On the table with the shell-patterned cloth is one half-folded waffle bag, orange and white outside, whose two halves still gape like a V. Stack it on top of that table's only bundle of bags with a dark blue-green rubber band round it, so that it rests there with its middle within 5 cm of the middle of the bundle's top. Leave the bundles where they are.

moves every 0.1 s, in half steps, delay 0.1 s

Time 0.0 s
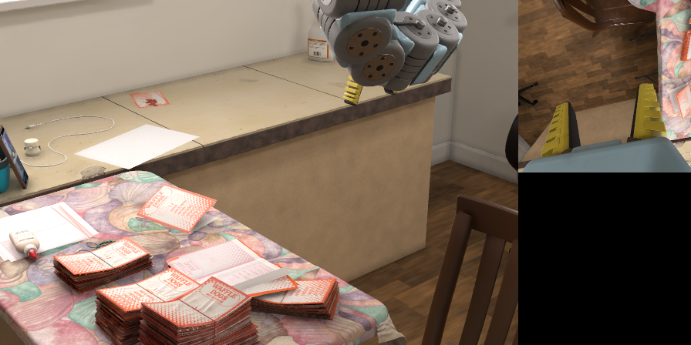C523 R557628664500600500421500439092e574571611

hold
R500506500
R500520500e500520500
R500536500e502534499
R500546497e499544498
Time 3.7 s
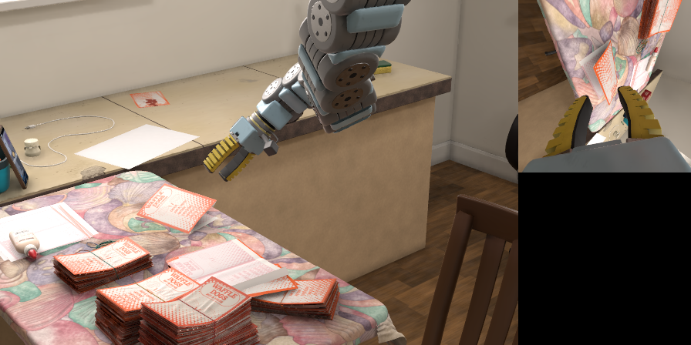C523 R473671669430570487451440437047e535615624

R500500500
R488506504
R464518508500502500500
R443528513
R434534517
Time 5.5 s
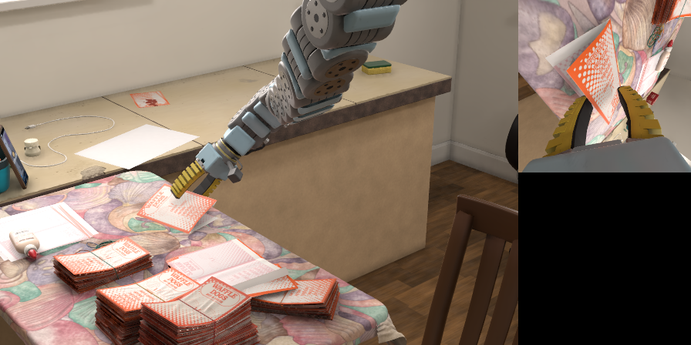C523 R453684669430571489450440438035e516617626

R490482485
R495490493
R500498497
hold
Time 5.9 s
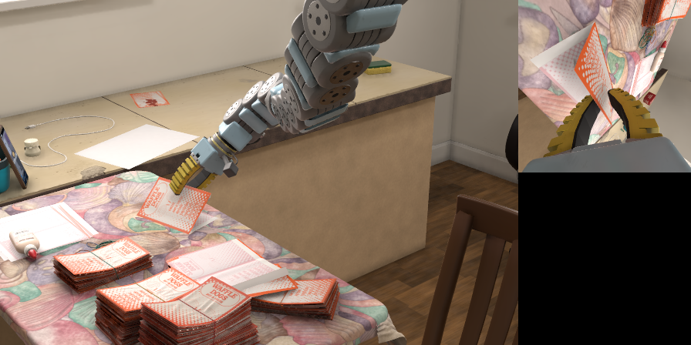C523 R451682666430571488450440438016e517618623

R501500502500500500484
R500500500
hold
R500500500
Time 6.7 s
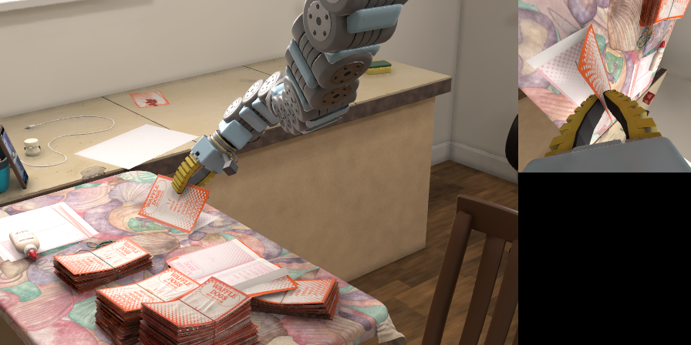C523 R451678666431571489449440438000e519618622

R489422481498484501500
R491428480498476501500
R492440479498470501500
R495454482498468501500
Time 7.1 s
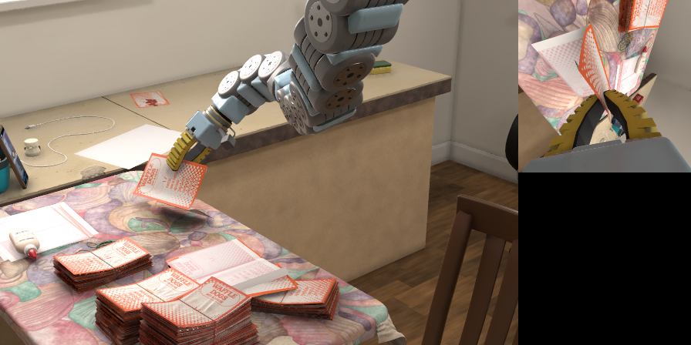C523 R449662662432571480458441432000e519612625

R496462483498470501500
R497472485497476500500
R498484487497482500500
R497490495498490501500
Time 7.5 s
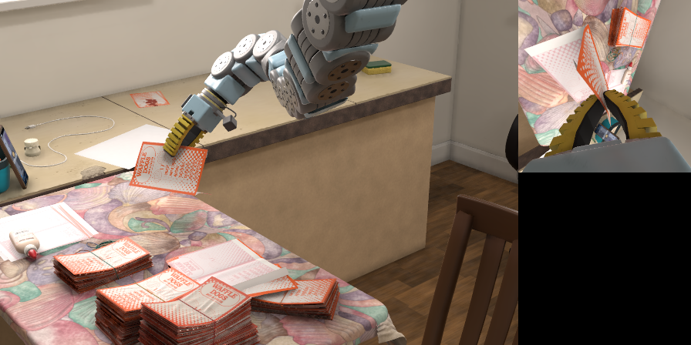C523 R448655659437571467471440425000e515606630

hold
hold
hold
hold
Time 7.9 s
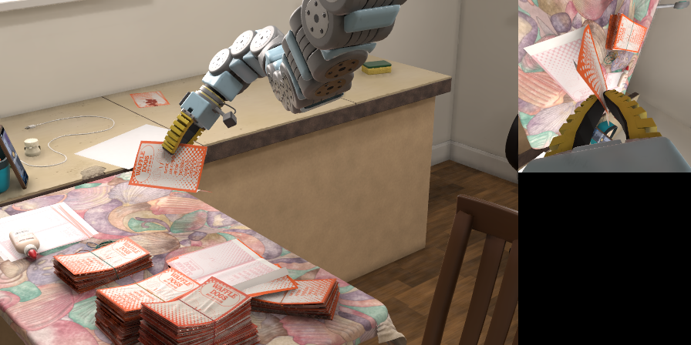C523 R448654659438570465474440425000e514605631

hold
hold
hold
hold
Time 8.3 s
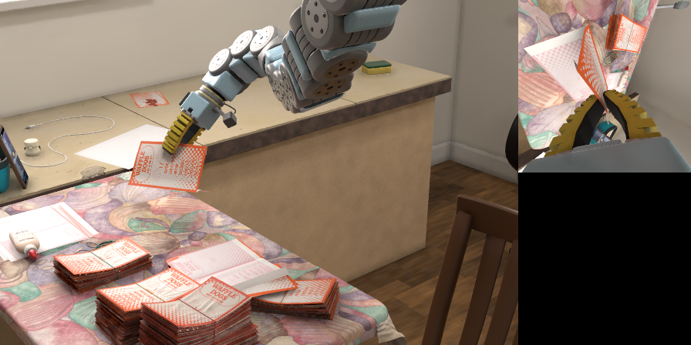C523 R448654659438570465474440425000e514605631

hold
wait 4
R491500477502488499500
R479498453503478500500
R468496434504470502500
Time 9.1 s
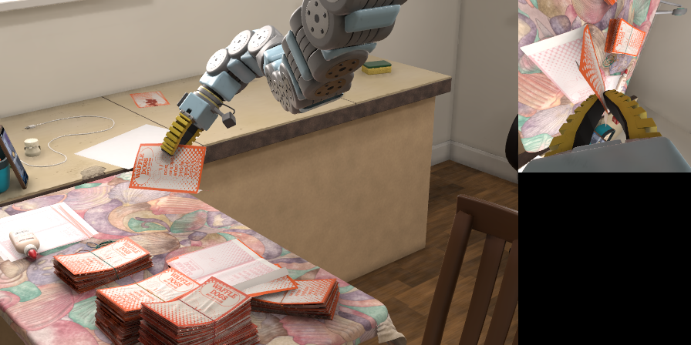C523 R446654653441571461480440422000e512605629

R466496428506464501500
R463496423504462499500
R463496421503462500500
R468496427503466500500
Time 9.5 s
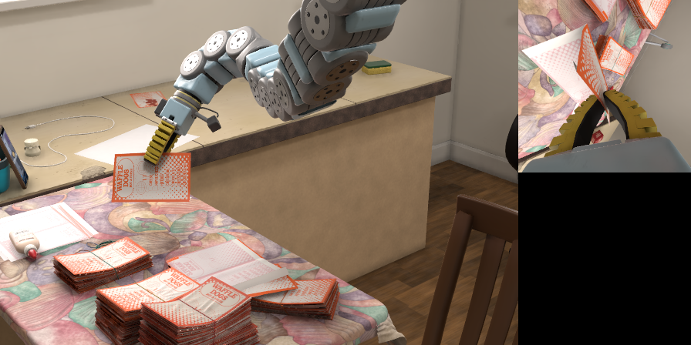C523 R438653637453572449503444417000e503606625

R472498436503470500500
R473500441503472500500
R475500444503474500500
R476498449503474500500
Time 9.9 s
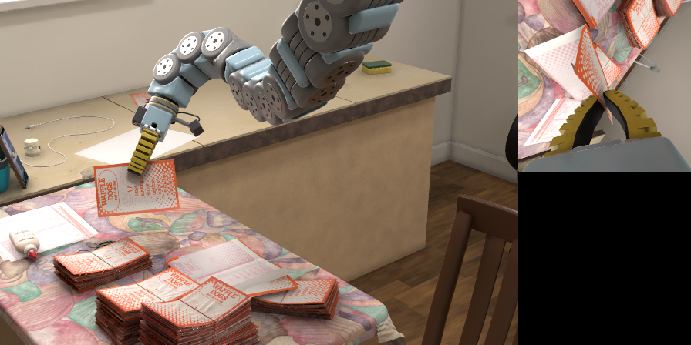C523 R432652624464574443520446418000e495605621

R478500452502476499500e451460476
R480498458502480499500e453458472
R482496457503480500500e450458467
R478494459503480500500e443456462
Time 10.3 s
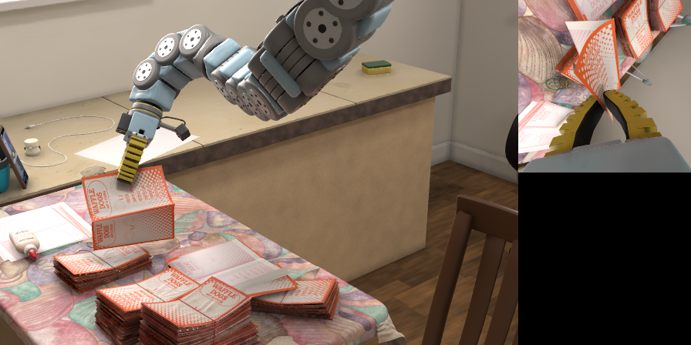C523 R428653615473574439533447422000e486598616

R479498461503480500500e437458459
R478502455504476499500e425458450
R472506439504472499500e420462442
R476524441504474499500e435488453
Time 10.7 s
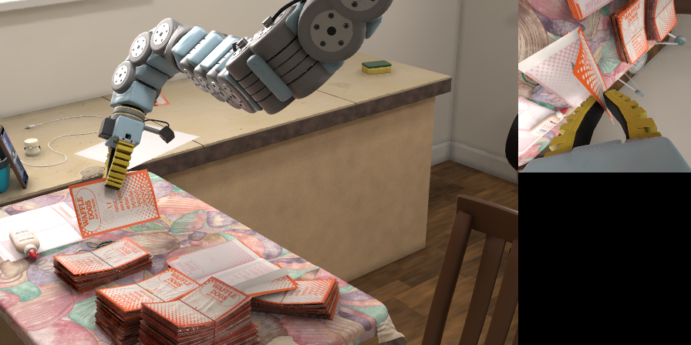C523 R423653604484575437547449428000e471589605

R486550463504482499500e457518477
R495566486502492499500e476534497
R497566502e485536510
R494560512
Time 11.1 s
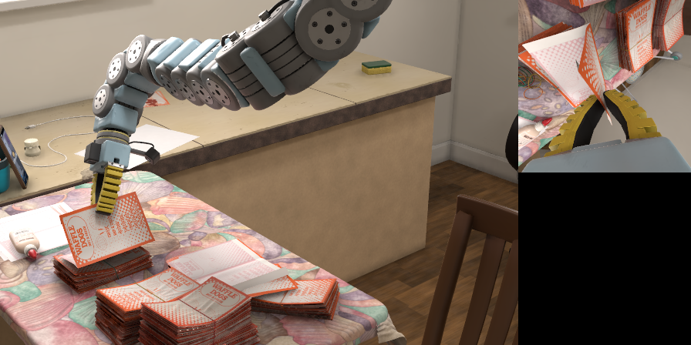C523 R420666599490576436553450431000e464595604

R491550519
R490530517
R491510511
R500504503
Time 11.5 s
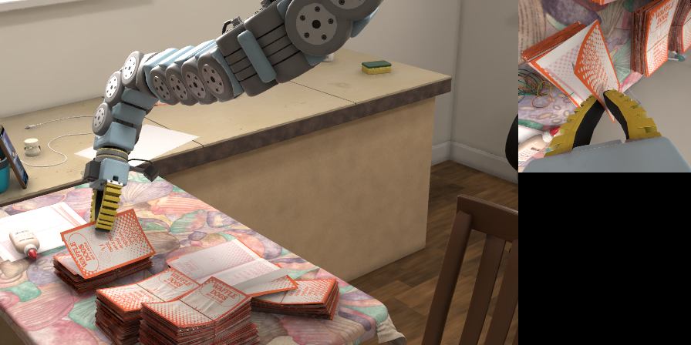C523 R418673602489576436552450431000e461597608

hold
hold
R500500500500500500540
R500500500500500500540
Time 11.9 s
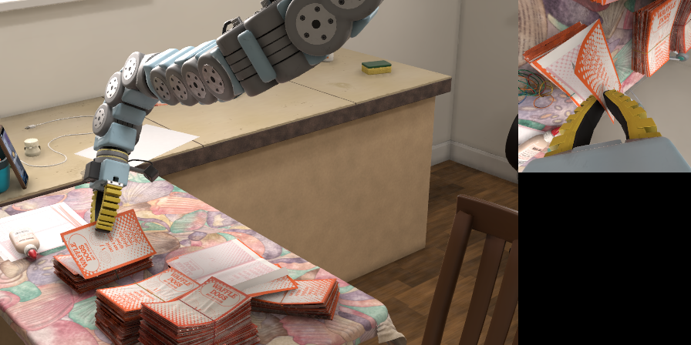C523 R419673602489576436552450431002e462597608

R500500500500500500540
R500500500500500500529
hold
hold
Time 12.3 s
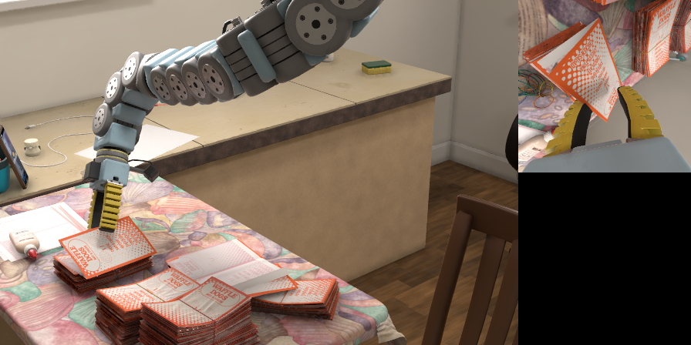C523 R419673602489577437552450431046e462597608

R497492502
R491476511e480462507
R486456518500500500509e471444511
R484438519e471430511
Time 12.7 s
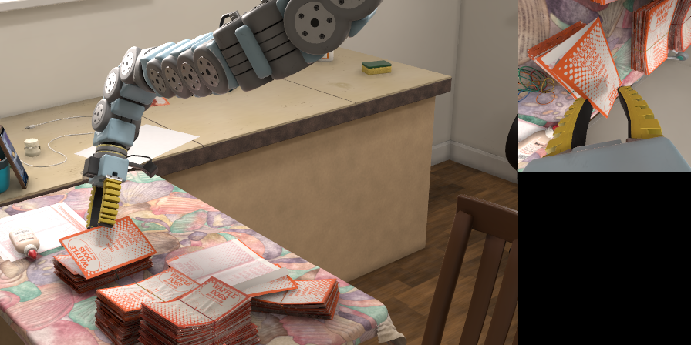C523 R417668604489576436552450431055e458591609

R490430517502498499515e469420508
R488418511500498500500e475422503
R488416511499500498512e484430502
R494432509499500498500e483436507
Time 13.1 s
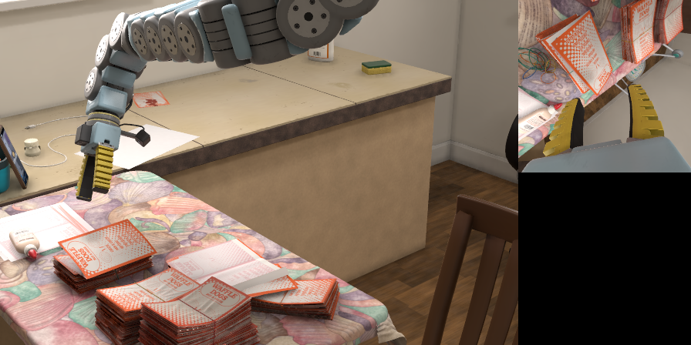C523 R415651608489577437552451431080e453574610

R495452506e487446509
R496474505e490470510
R501494502
hold
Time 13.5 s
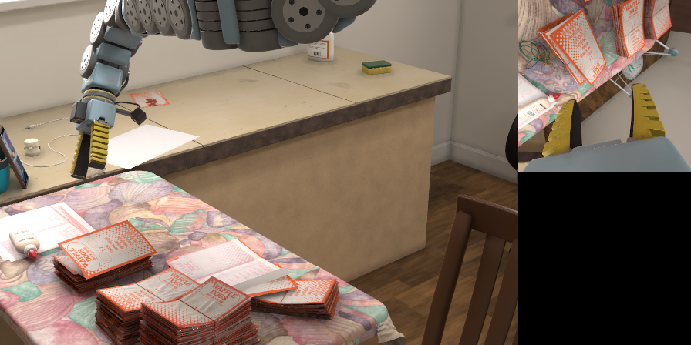C523 R414644608489577437552450431080e452566611

hold
hold
hold
hold
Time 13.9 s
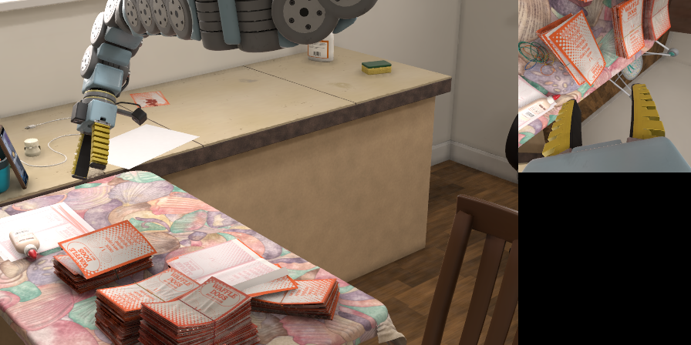C523 R414644608489577437552450431080e452566611

hold
hold
hold
hold
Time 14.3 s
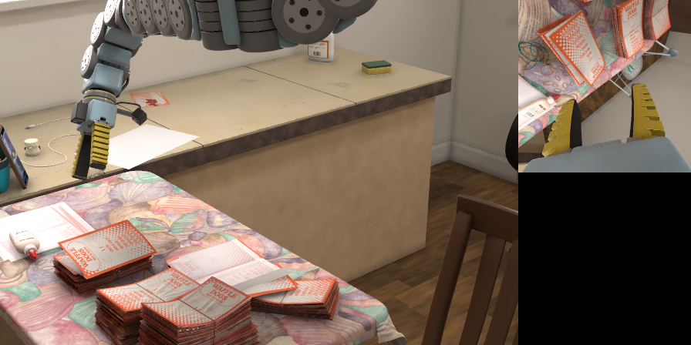C523 R414644608489577437552450431080e452566611

hold
hold
hold
hold
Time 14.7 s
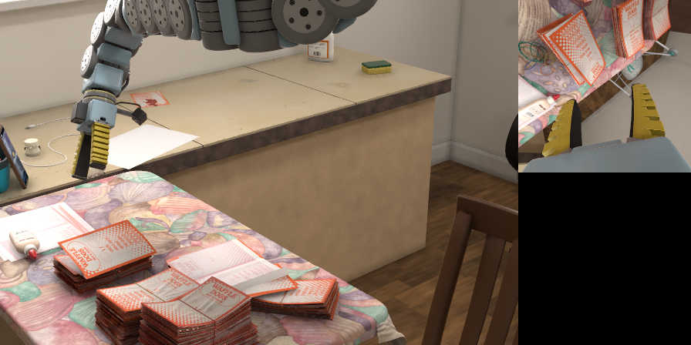C523 R414644608489577437552450431080e452566611

done
